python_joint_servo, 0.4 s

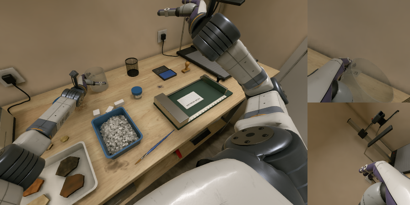R joints 36 68 -1 143 18 -92 139, 489 -379 423, 98 19 -4, 19 -98 7, 96, tips 15 -12 123, 21 106 124, 4 106 125, -13 107 122, -28 104 102. L joints 67 -3 -74 32 42 -6 100, 814 -118 60, 31 -89 -34, -94 -33 0, 96, tips 16 23 117, 21 -117 117, 4 -117 119, -13 -118 115, -28 -114 94. Torso joints 704. Camera 116 -45 515, 56 -39 -73, -57 -82 0
right.servo_j([0.633, 1.182, -0.011, 2.495, 0.313, -1.614, 2.428])
right.gripper.move(0.096)
right.move_thumb(0.015, -0.012, 0.123)
right.move_index(0.021, 0.106, 0.124)
right.move_middle(0.004, 0.106, 0.125)
right.move_ring(-0.013, 0.107, 0.122)
right.move_little(-0.028, 0.104, 0.102)
left.servo_j([1.174, -0.058, -1.284, 0.556, 0.728, -0.104, 1.739])
left.gripper.move(0.096)
left.move_thumb(0.016, 0.023, 0.117)
left.move_index(0.021, -0.117, 0.117)
left.move_middle(0.004, -0.117, 0.119)
left.move_ring(-0.013, -0.118, 0.115)
left.move_little(-0.028, -0.114, 0.094)
torso.move(0.704)

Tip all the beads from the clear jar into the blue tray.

right.servo_j([0.631, 1.182, -0.009, 2.496, 0.313, -1.613, 2.428])
left.servo_j([1.099, 0.133, -1.133, 0.892, 0.598, -0.280, 1.748])
left.move_thumb(0.016, 0.024, 0.116)
left.move_middle(0.004, -0.118, 0.119)
left.move_little(-0.028, -0.114, 0.095)
